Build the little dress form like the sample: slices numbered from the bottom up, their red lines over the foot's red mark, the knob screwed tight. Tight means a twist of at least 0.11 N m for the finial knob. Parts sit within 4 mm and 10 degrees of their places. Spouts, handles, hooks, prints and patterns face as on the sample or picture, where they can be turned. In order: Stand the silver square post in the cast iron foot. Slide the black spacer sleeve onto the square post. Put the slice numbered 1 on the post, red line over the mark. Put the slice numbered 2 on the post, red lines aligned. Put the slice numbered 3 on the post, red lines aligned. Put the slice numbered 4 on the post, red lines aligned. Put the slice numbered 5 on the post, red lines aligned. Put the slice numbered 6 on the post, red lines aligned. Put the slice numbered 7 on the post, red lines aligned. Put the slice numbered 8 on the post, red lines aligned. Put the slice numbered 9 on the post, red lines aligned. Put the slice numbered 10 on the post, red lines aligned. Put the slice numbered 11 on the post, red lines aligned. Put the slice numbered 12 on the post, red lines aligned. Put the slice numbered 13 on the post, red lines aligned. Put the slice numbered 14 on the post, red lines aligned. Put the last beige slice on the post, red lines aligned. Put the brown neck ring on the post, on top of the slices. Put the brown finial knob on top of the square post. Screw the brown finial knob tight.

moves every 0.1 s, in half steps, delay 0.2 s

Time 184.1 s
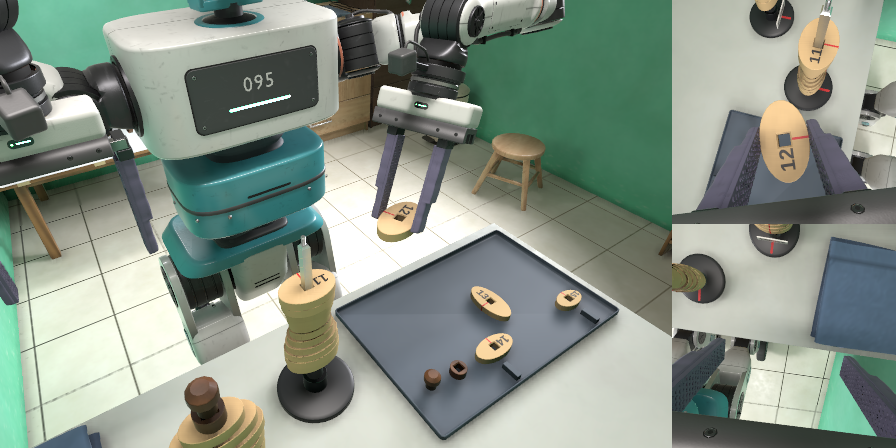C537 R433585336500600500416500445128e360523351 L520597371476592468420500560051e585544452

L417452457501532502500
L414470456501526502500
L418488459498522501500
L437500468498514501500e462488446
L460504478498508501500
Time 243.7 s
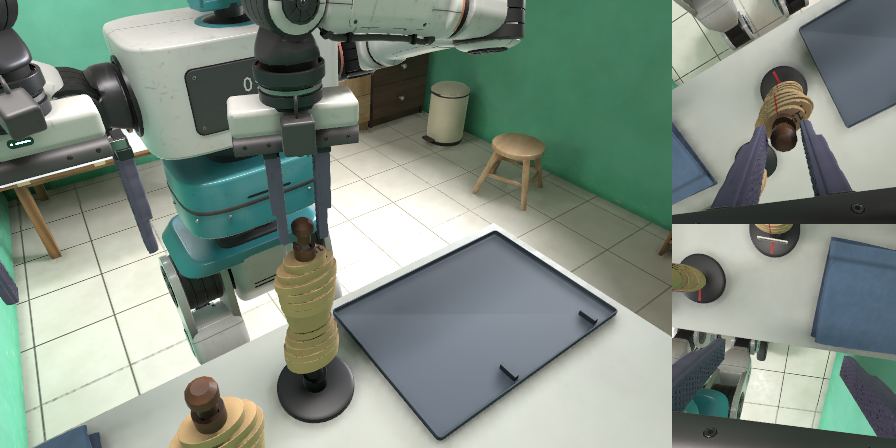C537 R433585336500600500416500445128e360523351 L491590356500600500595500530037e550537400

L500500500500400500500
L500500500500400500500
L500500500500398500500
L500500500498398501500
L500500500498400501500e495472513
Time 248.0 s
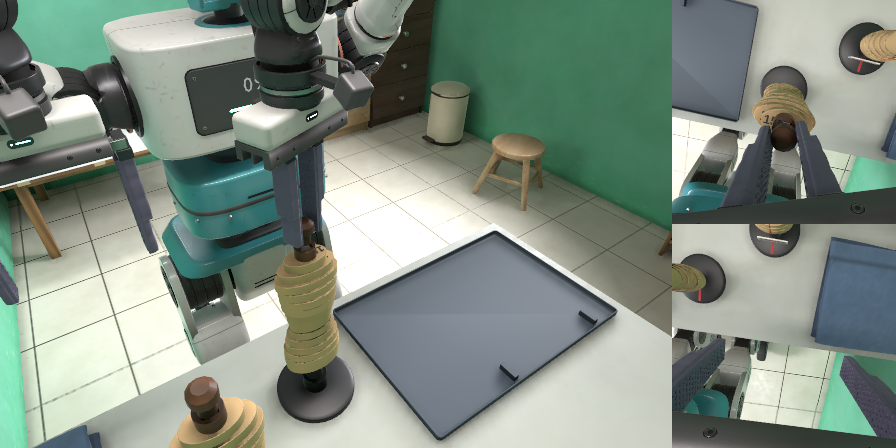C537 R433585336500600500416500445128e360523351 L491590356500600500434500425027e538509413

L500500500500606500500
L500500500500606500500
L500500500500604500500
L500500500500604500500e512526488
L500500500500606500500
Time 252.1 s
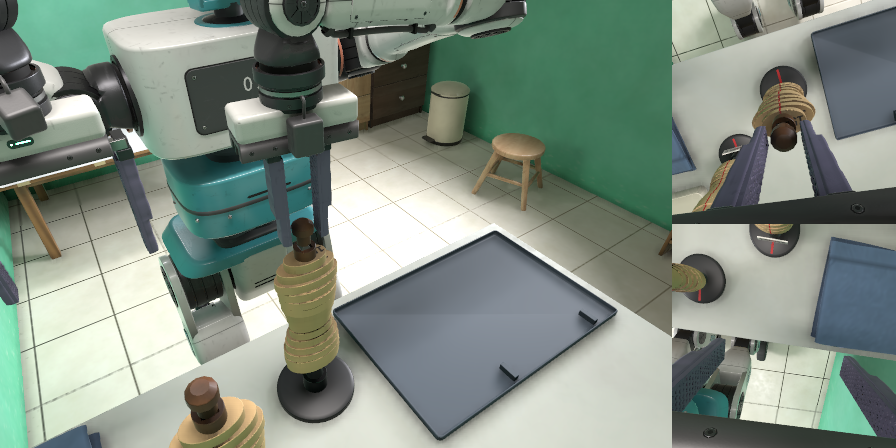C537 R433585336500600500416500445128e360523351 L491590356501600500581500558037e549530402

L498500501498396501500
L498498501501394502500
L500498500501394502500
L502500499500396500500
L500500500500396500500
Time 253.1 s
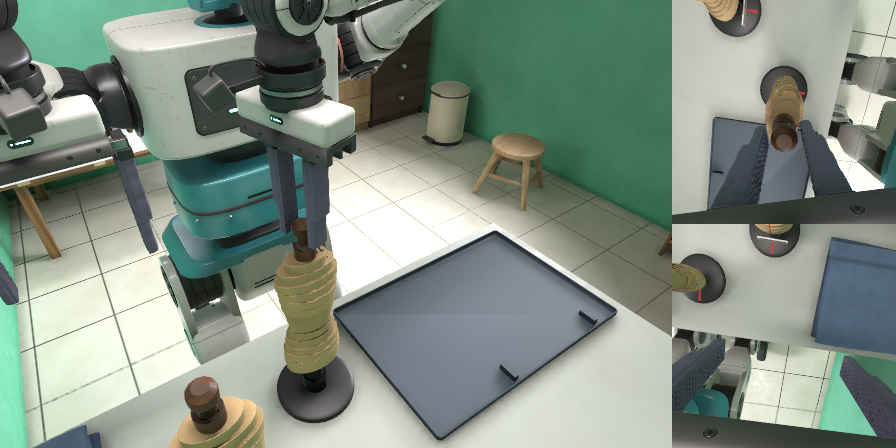C537 R433585336500600500416500445128e360523351 L491590356500600500417500556037e545518408

L500500500500396500500
L498500501500396500500
L498500501500396500500
L500500500500394500500
L500500500500394500500
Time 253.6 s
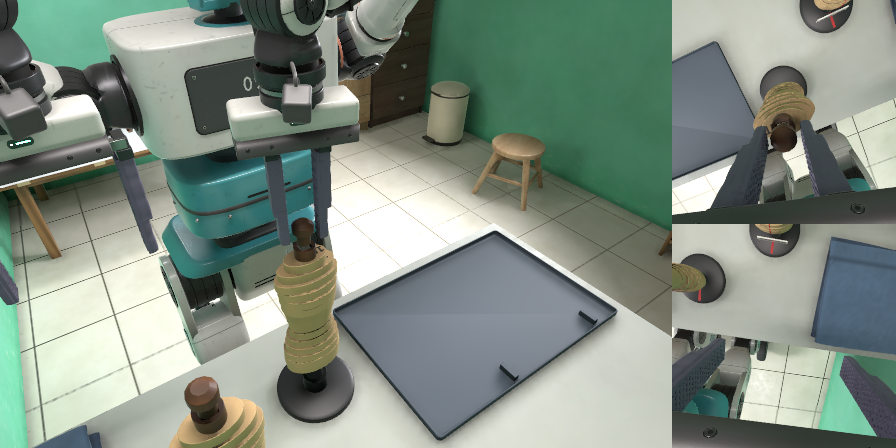C537 R433585336500600500416500445128e360523351 L491590356500600500408500461037e539510412

L500500500500396500500e458468520
L500500500500396500500
L500498500500398500500
L500500500502414499500
L502500499502434499500
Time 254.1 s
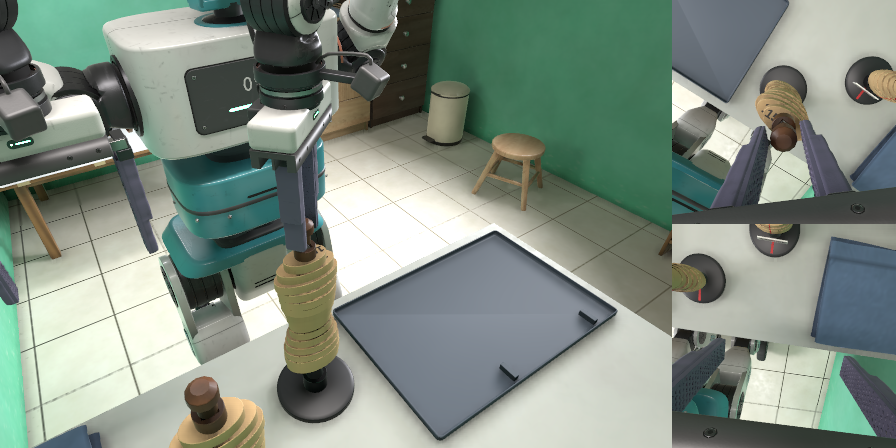C537 R433585336500600500416500445128e360523351 L491590356500600500484500401037e529502417

L500500500500462500500
hold
hold
L502500499500502500495
hold
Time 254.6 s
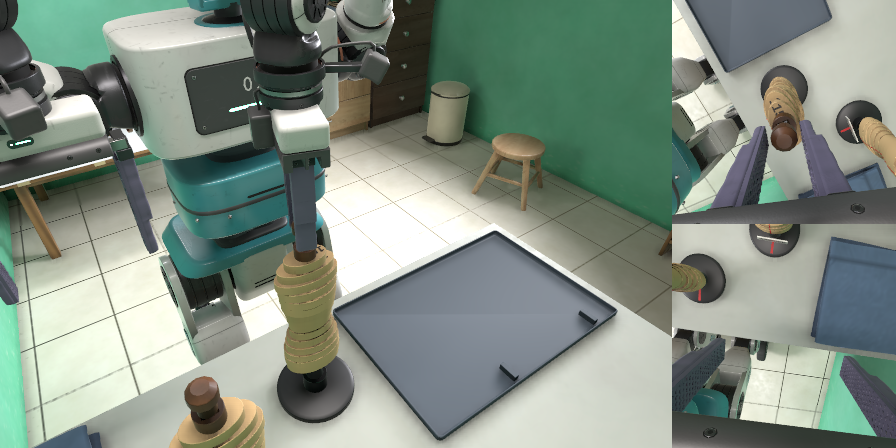C537 R433585336500600500416500445128e360523351 L491590356500600500526500403037e523499419

hold
L500500500500500500495
hold
L500500500500500500495
hold
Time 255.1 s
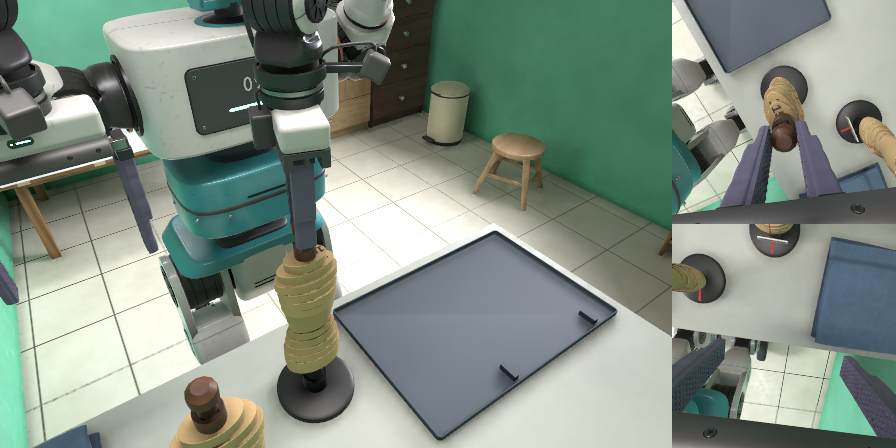C537 R433585336500600500416500445128e360523351 L491590356500600500525500403027e524499419

L500500500500500500495
L500500500500504500500
L500500500500528500500
L500500500500554500500
L500500500500578500500
L500500500500596500500
L500500500500604500500
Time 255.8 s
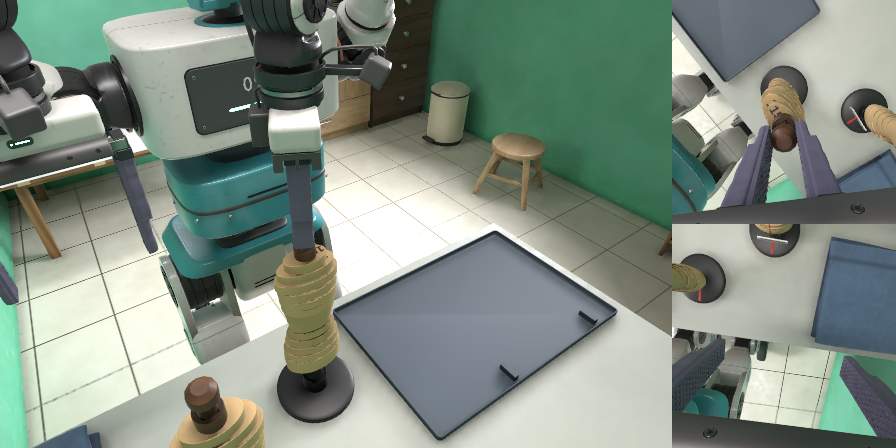C537 R433585336500600500416500445128e360523351 L491590356500600500504500400027e526500418

L500500500500604500500
L500500500500604500500e531526485
L500500500500606500500
L500500500500606500500
L500500500500604500500
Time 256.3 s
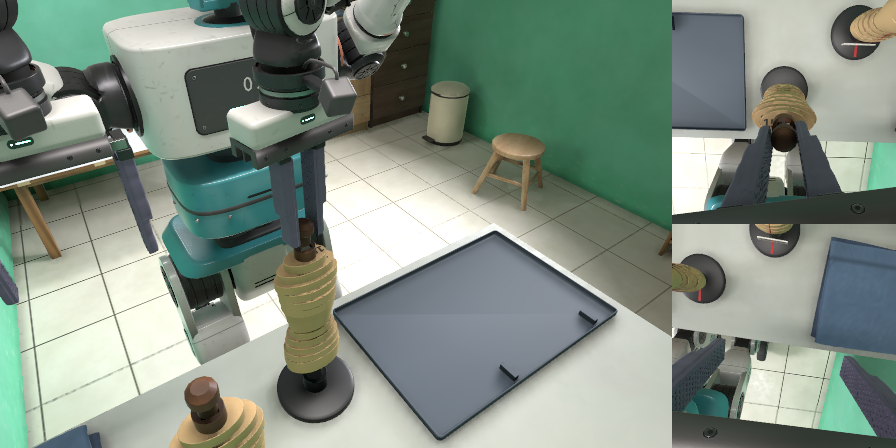C537 R433585336500600500416500445128e360523351 L491590356500600500420500440027e536507414

L500500500500604500500
L500500500500606500500e518526486
L500500500500606500500
L500500500500604500500
L500500500500604500500
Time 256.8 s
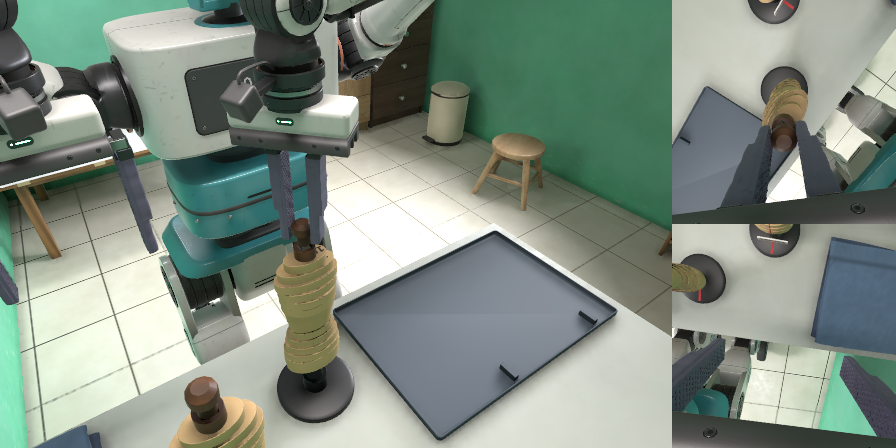C537 R433585336500600500416500445128e360523351 L491590356500600500407500536027e544516409

L500500500500604500500
L500500500500606500500e508524488
L500500500500606500500
L500500500500604500500
L500500500500604500500
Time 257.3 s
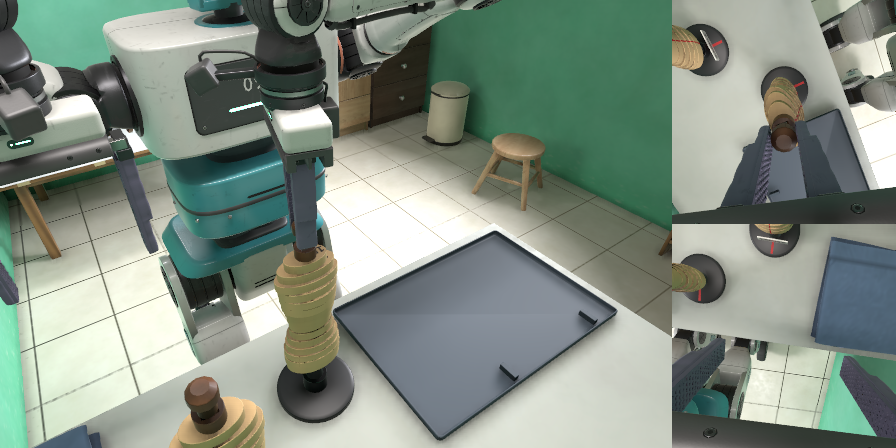C537 R433585336500600500416500445128e360523351 L491590356500600500491500600027e548525405

L500500500500606500500
L500500500499606498500e502520490
L498500501499604498500
L498500501500604500500
L500500500500606500500
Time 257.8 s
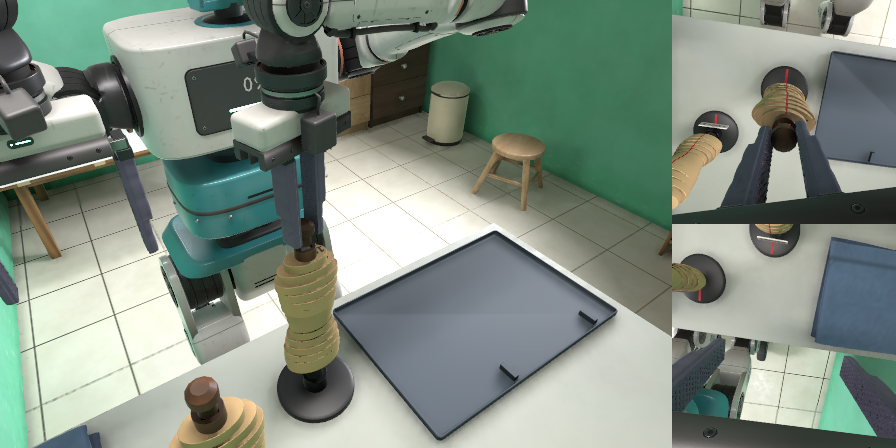C537 R433585336500600500416500445128e360523351 L491590356500600500579500561027e550533402

L500500500500606500500
L500500500500606500500e499516492
L500500500500602500500
L500500500500588500500
L500500500499568498500
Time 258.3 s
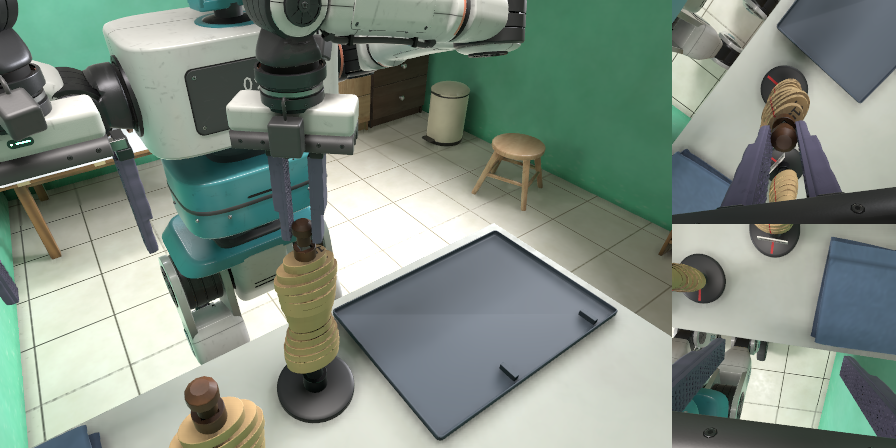C537 R433585336500600500416500445128e360523351 L491590356500600500597500475027e550538400

L500500500499536498500
L500500500500512500500
L500500500500502500500
hold
L500500500500500500510
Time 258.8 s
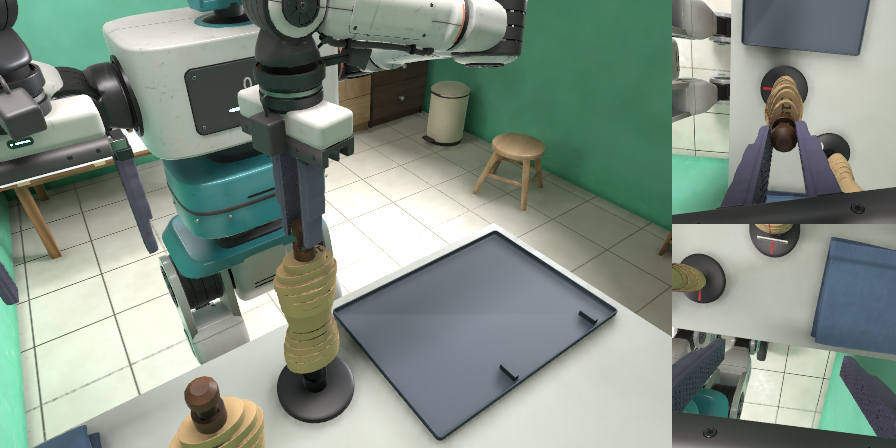C537 R433585336500600500416500445128e360523351 L491590356500600500572500431027e550541398

hold
hold
hold
hold
hold
L500500500500494500500
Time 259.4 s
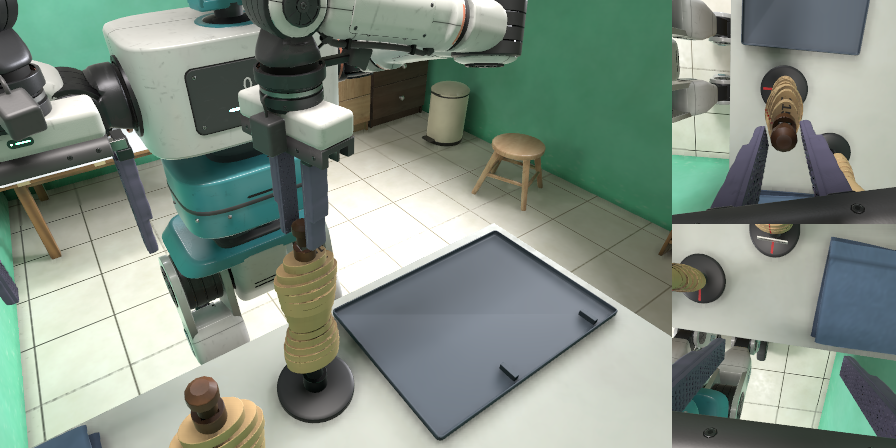C537 R433585336500600500416500445128e360523351 L491590356500600500572500431037e550541398

L500500500500472500500
L500500500500446500500
L501500502500422500500
L500500500500404500500e499476509
L500500500500396500500
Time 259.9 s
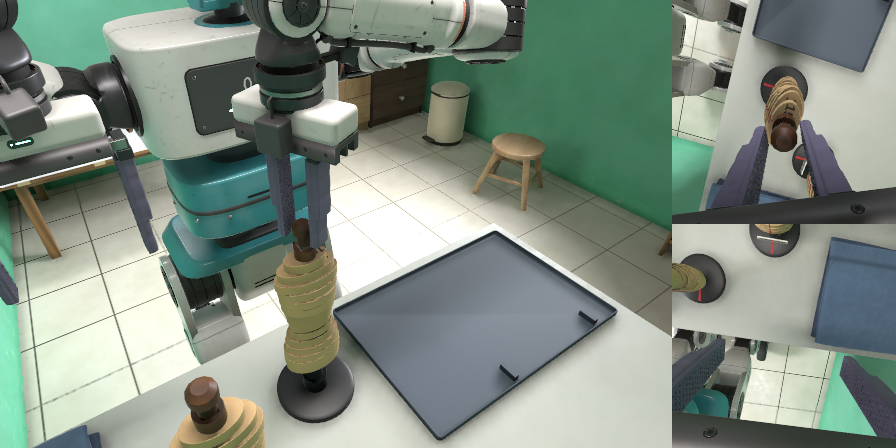C537 R433585336500600500416500445128e360523351 L491590356500600500589500455037e550540399

L500500500500394500500
L500500500500394500500
L499500498500394500500
L500498500501396502500e497474512
L500500500501396502500
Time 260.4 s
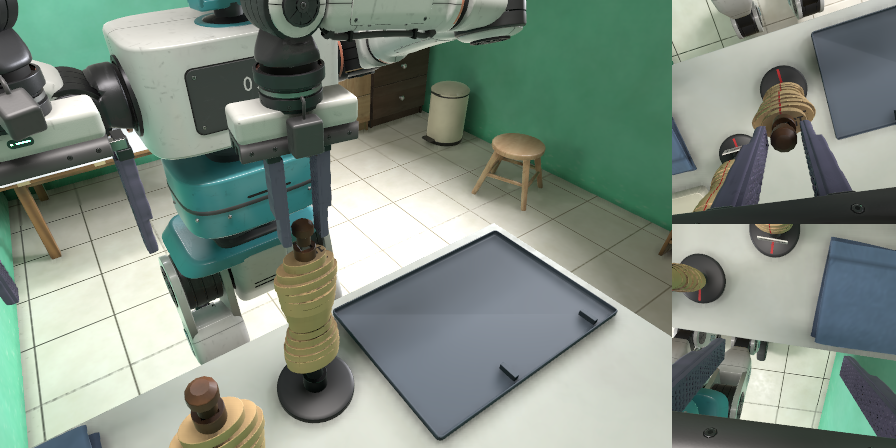C537 R433585336500600500416500445128e360523351 L491590356500600500586500550037e550534401

L500500500500394500500
L500500500500394500500
L500500500500396500500
L501500502500396500500e491468515
L498498501500394500500
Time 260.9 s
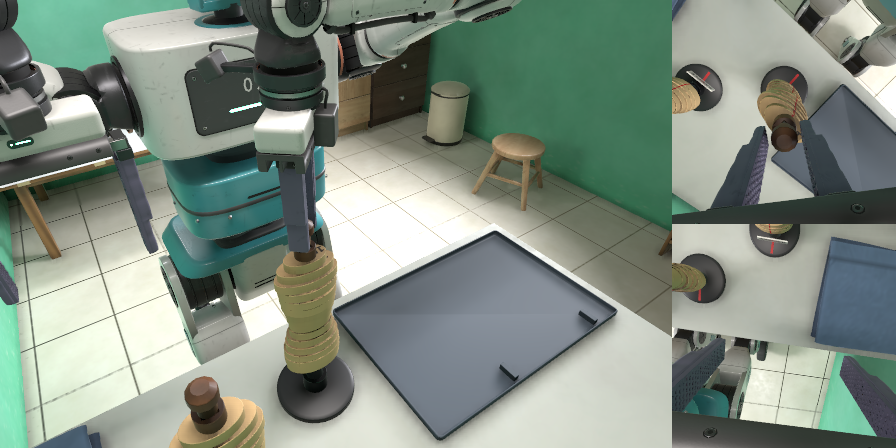C537 R433585336500600500416500445128e360523351 L491590356500600500504500600037e548527404

L498500501500394500500
L500500500500396500500
L500500500500396500500e485468515
L500500500500394500500
L500500500500394500500
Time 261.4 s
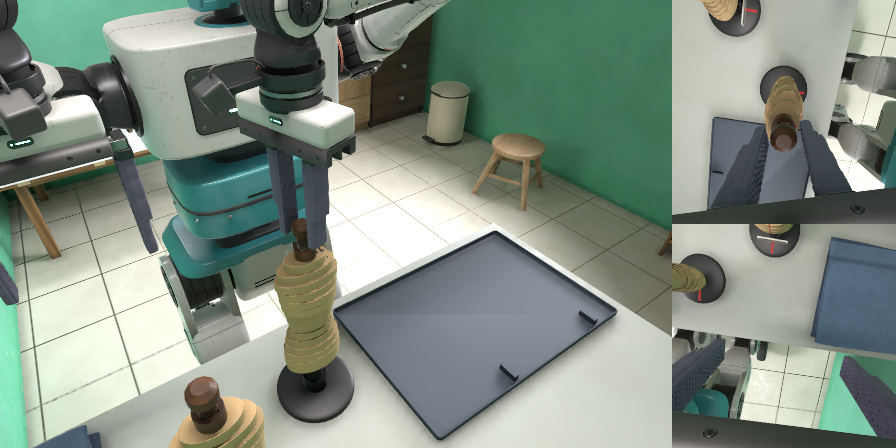C537 R433585336500600500416500445128e360523351 L491590356500600501417500556037e545519407

L500500500500396500500
L500500500499396498500e474466520
L500500500499394498500
L500498500500394500500
L500498500500396500500
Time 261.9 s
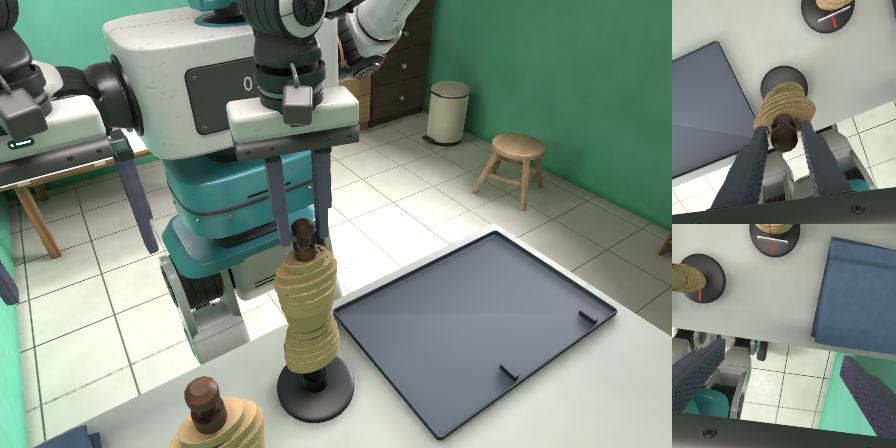C537 R433585336500600500416500445128e360523351 L491590356500600500408500460037e540510412

L500500500500396500500
L500500500500396500500e459470522
L500500500500398500500
L500500500500412500500
L500500500500434500500
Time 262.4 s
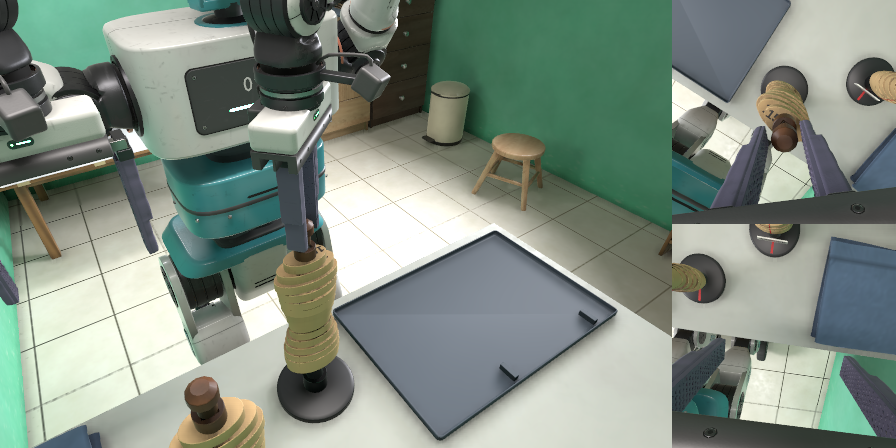C537 R433585336500600500416500445128e360523351 L491590356500600500485500401037e530502417

L500500500500464500500
hold
hold
L500500500500500500495
hold
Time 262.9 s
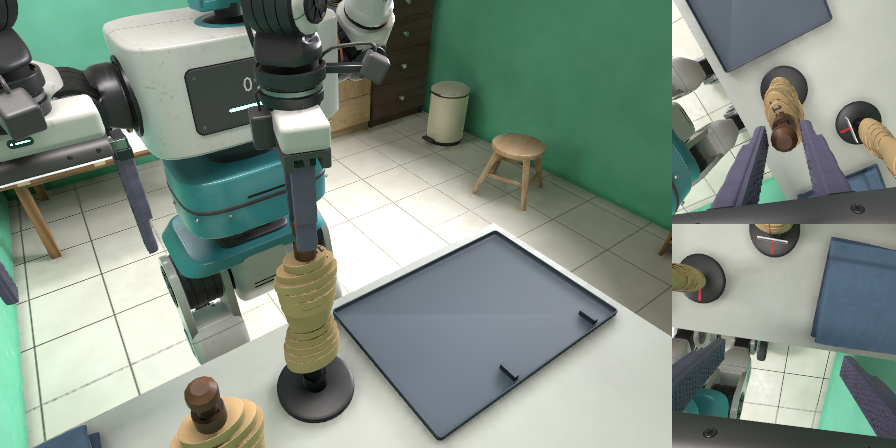C537 R433585336500600500416500445128e360523351 L491590356500600500526500403037e524499419

hold
hold
hold
L500500500500500500495
hold
L500500500500500500495
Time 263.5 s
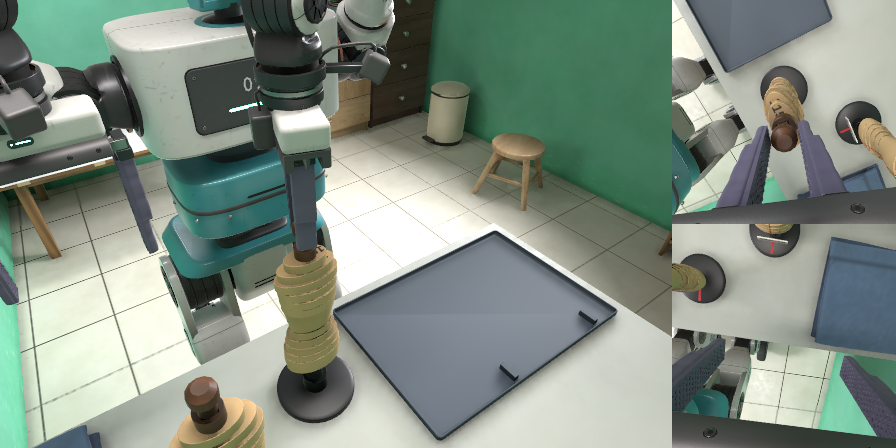C537 R433585336500600500416500445128e360523351 L491590356500600500526500404028e524499419

hold
L500500500500500500495
L500500500500504500500
L500500500500528500500
L500500500500554500500
L500500500500578500500
L500500500500596500500
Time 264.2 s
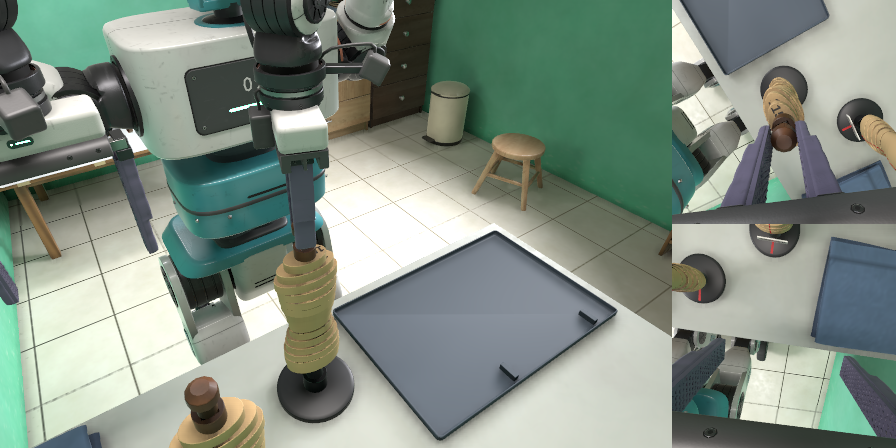C537 R433585336500600500416500445128e360523351 L491590356500600500512500401027e527500418

L500500500500604500500
L500500500500606500500
L500500500500604500500
L500500500500604500500e528526484
L500500500500606500500
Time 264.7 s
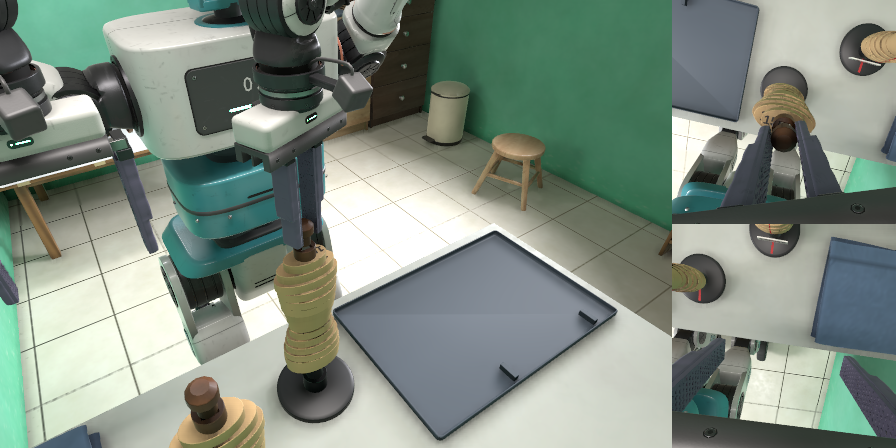C537 R433585336500600500416500445128e360523351 L491590356500600500434500425027e535506414

L500500500500606500500
L500500500500604500500
L500500500500604500500e518528486
L500500500500604500500
L500500500500604500500
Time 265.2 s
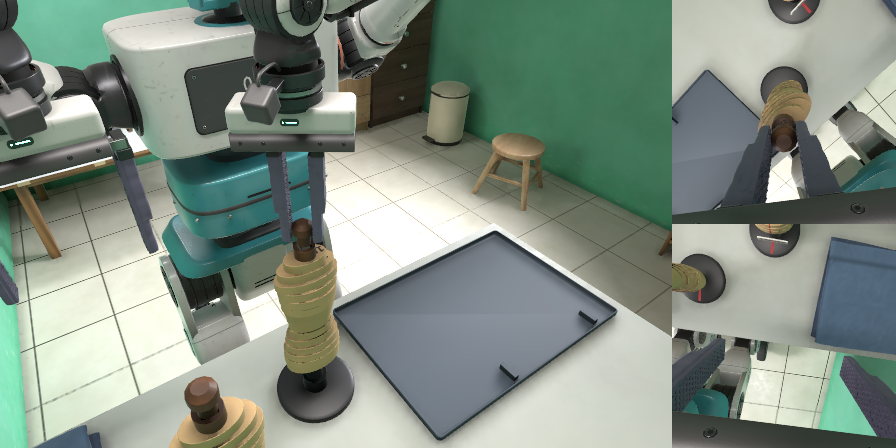C537 R433585336500600500416500445128e360523351 L491590356500600500401500515027e543515409

L500500500500606500500
L500500500500606500500e510526487
L500500500500604500500
L500500500500604500500
L500500500500606500500
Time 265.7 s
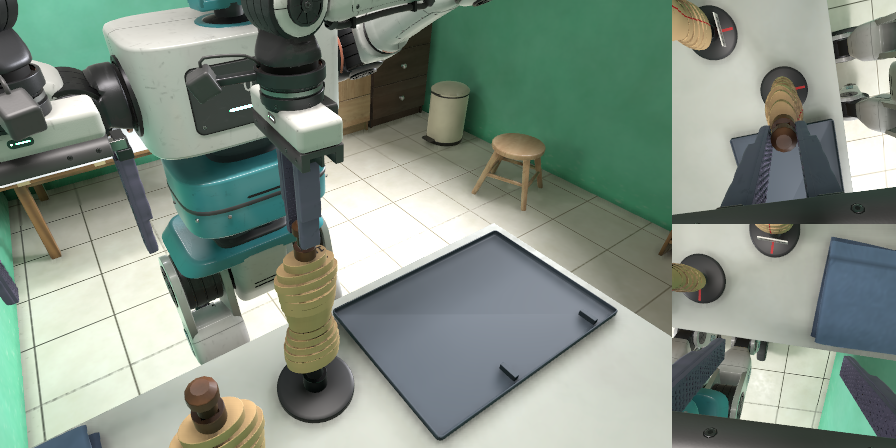C537 R433585336500600500416500445128e360523351 L491590356500600500460500592027e547523406

L500500500500606500500
L500500500500604500500e505520491
L500500500500604500500
L500500500500606500500
L500500500500606500500
